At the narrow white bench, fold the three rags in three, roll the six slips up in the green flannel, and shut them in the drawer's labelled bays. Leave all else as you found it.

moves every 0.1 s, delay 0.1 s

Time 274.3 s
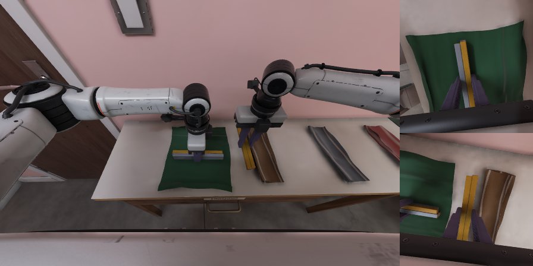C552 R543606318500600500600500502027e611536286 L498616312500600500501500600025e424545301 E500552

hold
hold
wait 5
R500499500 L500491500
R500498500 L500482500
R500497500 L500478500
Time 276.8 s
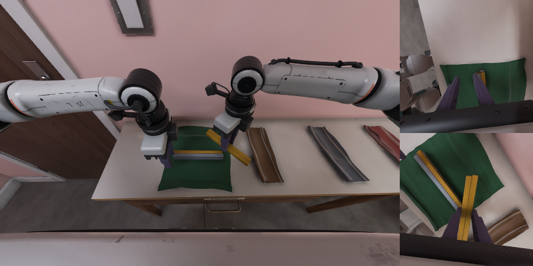C552 R523604315500600500566500575027e595534296 L473603300500600500498500600036e399539292 E500552

R480502497500484501500 L484501490e484495490
R481502497500484501500 L484501491e484499489
R481502498500484500500 L484501491e486501489
R480502498500484500500 L484501490
R480502497500484500500 L484501490
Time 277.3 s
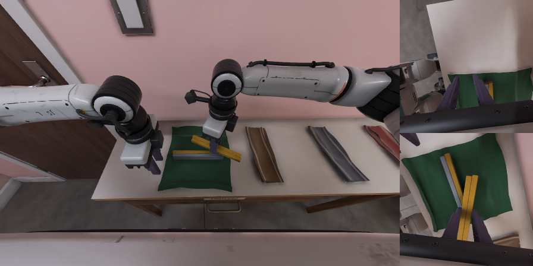C552 R512604314500600499540500592027e586535300 L464603295500600500498500600036e390537285 E500552

R481501497501484500500 L485501490
R481502497501484500500 L485501490
R480502497500483501500e484499504 L484501490
R480502497500483501500e482497504 L484501491
R482502498500485500500e484500503 L485501491
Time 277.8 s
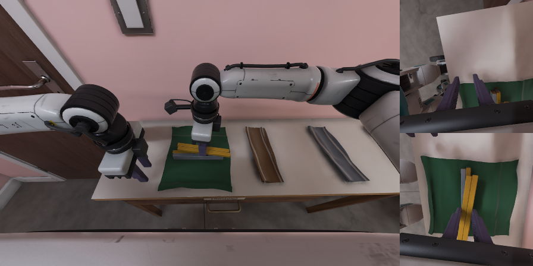C552 R501606312500600500509500600027e576535302 L456604289500600500498500600036e382538277 E500552

R490501499500491500500 L491501494
R497500499
hold
hold
hold
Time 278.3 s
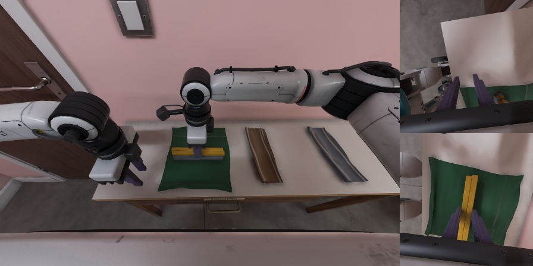C552 R499607312500600500501500600027e573537303 L453605288500600500498500600036e380538275 E500552

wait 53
R499502501
R499505501
R499506501
R500505501
R500506500
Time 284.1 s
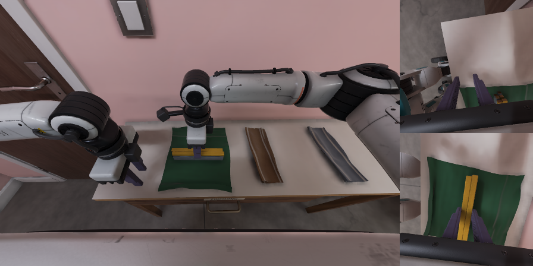C552 R498609312500600500501500600027e573538303 L453605288500600500498500600036e380538275 E500552

R500506500
hold
hold
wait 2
R500501499500500500510
R500501499500500500509
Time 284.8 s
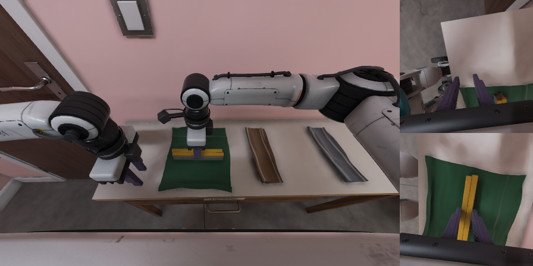C552 R498611312500600500501500600027e573539303 L453605288500600500498500600036e380538275 E500552

hold
hold
hold
hold
hold
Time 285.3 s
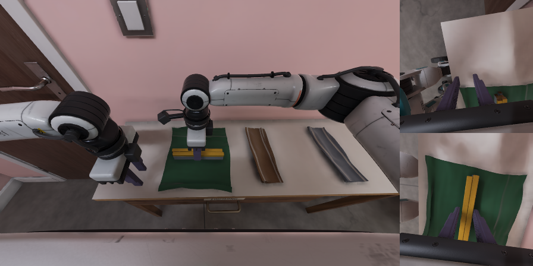C552 R498611312500600500501500600036e573539303 L453605288500600500498500600036e380538275 E500552

hold
R500489500
R502479499 L501500500
R508483492 L506501500
R515494485 L512503499500501500500
R518499481 L515504499
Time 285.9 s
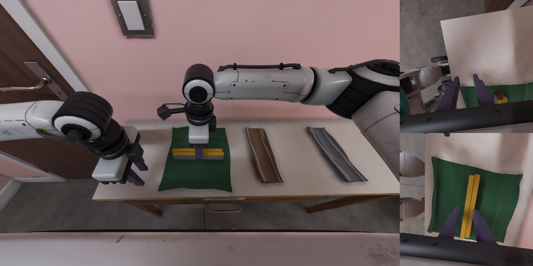C552 R502605309500600501501500600036e577536302 L456606288500600500499500600036e382539277 E500552

R518499480 L516504499500501500500
R518498480 L515504499
R518500480 L515504499500501500500
R517505480 L517505499
R516510479 L519506499
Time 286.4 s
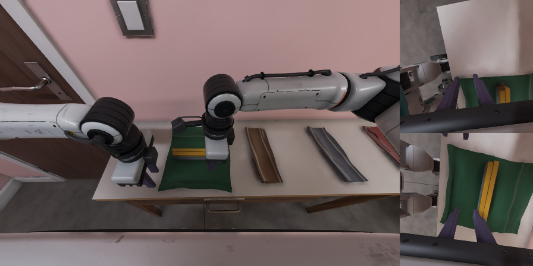C552 R511605297499600501501499600036e587537299 L465608287499600499501501600036e390541285 E500552

R515512480e512502495 L520507499
R515512480 L520507498
R515512479 L519507498
R515511480 L518506499
R509507488 L511504500
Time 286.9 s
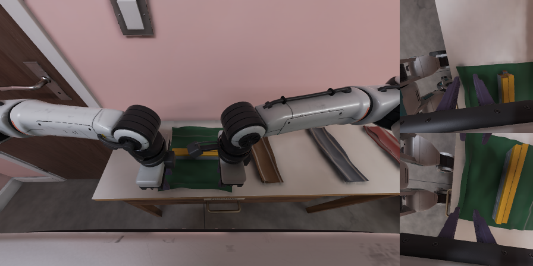C552 R520611286500600501501499600036e594539296 L476611286499600499500501600036e401544293 E500552

hold
L500500500
hold
R500500500500500500492 L500500500500500499492
R500502499 L500503499
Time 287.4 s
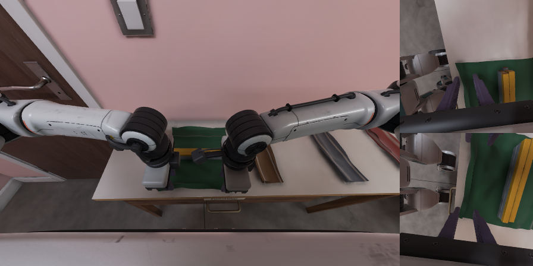C552 R520612285500600500501500600036e595539296 L476612286500600499500501600036e402544293 E500552

R500505497 L500505497
R500506496 L501506497
R500506496500500500497 L501506497
R500506496 L500506497
R500506497 L500506497
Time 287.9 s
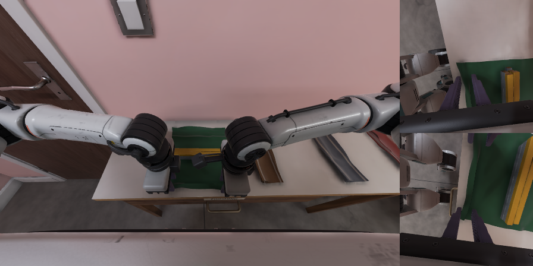C552 R520615283500600500501500600027e594541296 L477615285500600499501501600028e402546293 E500552

R500506498 L500505498
R501506499 L500505499
R500505500 L500505500
R500505501 L500505501
hold
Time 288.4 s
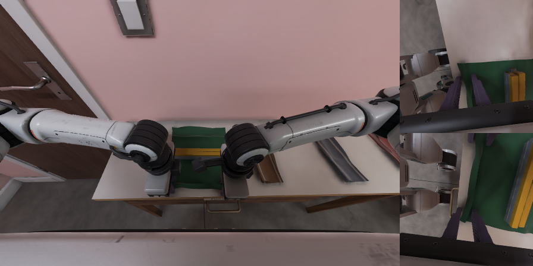C552 R520618283500600500501500600027e594543295 L477618284500600499501501600028e402548292 E500552

hold
hold
R500501500499500500496 L500501500500500500496
hold
R500501500500500500496 L500501500500500500496
R500501500500500500496
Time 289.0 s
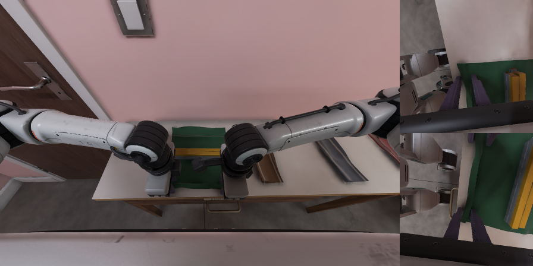C552 R520618283500600500501500600023e594543295 L477618285500600500500500600024e402548292 E500552

L500500499500500500496
R500501499500500500496
L500501500500500500496
R500501499499500500496
L500500500500500500496
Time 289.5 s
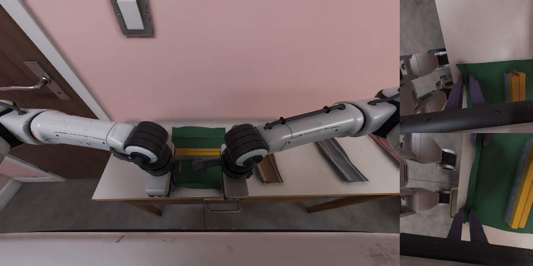C552 R520618283500600500501500600012e594543296 L477618284500600500500500600016e402548292 E500552

R500501499500500500497
L500501500499500500497
R500501499500500500497
L500500500500500500497
hold
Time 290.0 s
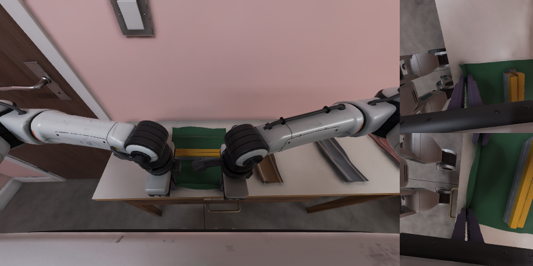C552 R520618283500600501501499600006e594543296 L477618285500600500500500600007e402548292 E500552

hold
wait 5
R500496501 L500496501e500494501
R500491501 L500491501
R501489502499500500497 L500488502
R501488502 L500488502
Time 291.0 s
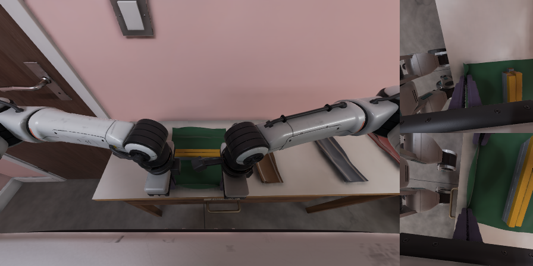C552 R520616283500600500501500600003e595542296 L477616285500600500500500600007e402546293 E500552

R500486504 L500487504
R500485506500500500505 L500486506
R500485508 L500486507
R500485508 L500486507
R500485509 L500486509
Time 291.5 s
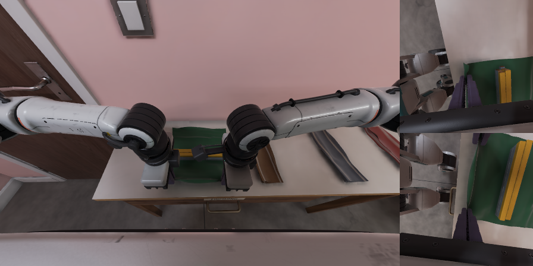C552 R521608286500600499501501600002e595537295 L477608288500600500500500600007e402542293 E500552

R500485512 L500486512
R501486513 L500486513
R501486514 L501487513
R500487516 L501489515
R500489518 L500490517
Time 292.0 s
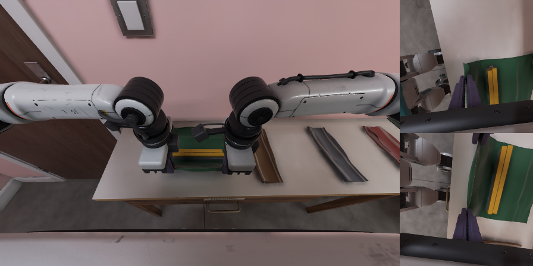C552 R521600293500600499501501600002e596533295 L477601294500600500500500600007e402538294 E500552

R500491518 L500491517
R500492518 L500492517
R500494518 L500495517499500500500
R500497517499500500500 L500497516
R500498516498500500500 L500498515498500500500
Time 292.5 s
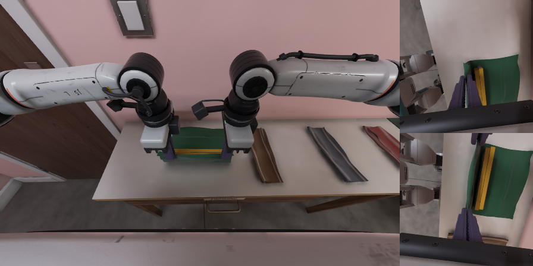C552 R521595302500600499501501600002e596531295 L477597303500600499500501600007e403536294 E500552

R500499515498500500500 L500499515498500500500
R500502515498500500500 L500501514498500500500
R500504515497500500500 L500503513497500500500
R500505515497500500500e493501503 L500504513497500500500
R500505514497500500500e493500503 L500505513497500500500
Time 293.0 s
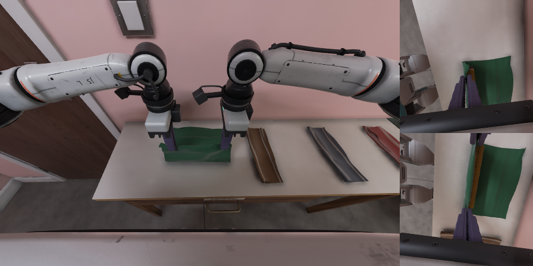C552 R521596312500600493501507600002e593532297 L477597311500600493500507600007e405537296 E500552

R500506512497500500500e493502503 L500507511497500500500
R501509510497500500500 L500509509497500500500
R501510510497500500500 L500509508497500500500
R500511509497500500500 L500509508497500500500
R500511507498500500500 L500510507498500500500
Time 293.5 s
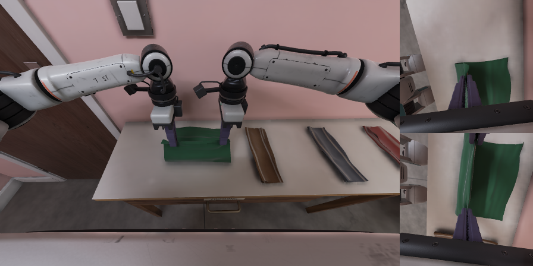C552 R521600318500599487501513599002e590535298 L477601317500599487500513599007e408539297 E500552

R500512505498500500500 L500511505498500500500
R500512504498500500500 L500511504498500500500
R500511504498500500500 L500510503498500500500
R500506503 L500506502
hold
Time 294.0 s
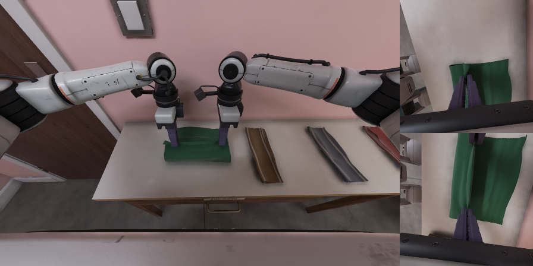C552 R521607320500598483501517598002e588538299 L477607319500598483500517598007e410542297 E500552

hold
R500500499500500500524 L500500500500500500519
hold
hold
hold
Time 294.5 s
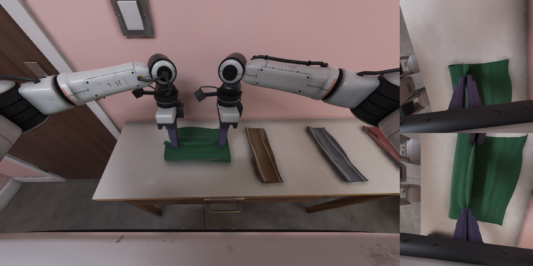C552 R521607320500599483501517599004e588538299 L477607320500598483500517598007e410542297 E500552

hold
hold
hold
hold
hold
